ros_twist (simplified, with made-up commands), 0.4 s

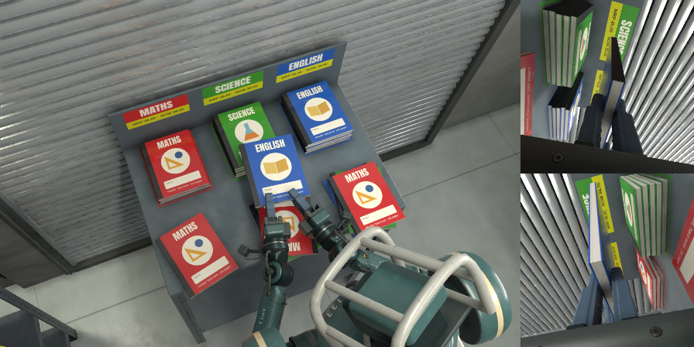R 480 -32 1011, 97 26 -1, -1 0 -100, 12. L 492 34 1011, 97 -26 0, 0 0 100, 12. Base. Camera -15 287 2302, 41 -18 -90, -37 -93 2

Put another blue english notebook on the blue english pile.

right_twist: {linear: {x: 0.001, y: 0.002, z: 0.001}, angular: {x: 0.00, y: 0.00, z: 0.00}}
right_gripper: {position: 0.000}
left_twist: {linear: {x: -0.001, y: 0.002, z: -0.001}, angular: {x: 0.01, y: 0.01, z: 0.00}}
left_gripper: {position: 0.040}
cmd_vel: {linear: {x: 0.000, y: 0.000}, angular: {z: 0.000}}
